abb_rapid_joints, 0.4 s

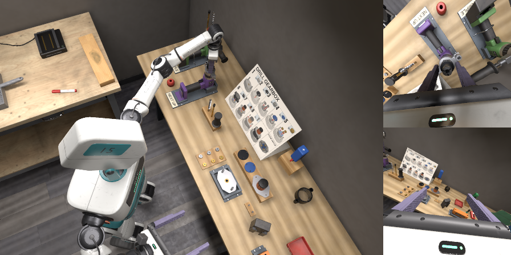R joints 71 50 -7 135 -91 91 15, 401 -149 464, 70 61 -37, 71 -64 28, 128. L joints 78 82 -49 51 -111 111 153, 324 730 205, 0 1 -100, -16 99 0, 54. Torso joints 395. Base. Camera 381 -279 1506, -6 43 -90, 98 21 4
T_ROB_R: MoveAbsJ [71.1,50.4,-7.4,134.9,-91.3,90.8,15.2], vmax, fine, tool0;
T_ROB_R: g_MoveTo 128.0;
T_ROB_L: MoveAbsJ [78.1,82.4,-48.5,50.6,-111.3,111.2,152.6], vmax, fine, tool0;
T_ROB_L: g_MoveTo 54.3;
Set_torso [394.6];
Set_base [0.0,0.0,0.0];

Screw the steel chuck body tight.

T_ROB_L: MoveAbsJ [77.7,82.3,-48.0,50.6,-111.6,111.2,163.3], vmax, fine, tool0;
T_ROB_L: g_MoveTo 26.3;
Set_base [-0.1,0.0,0.0];
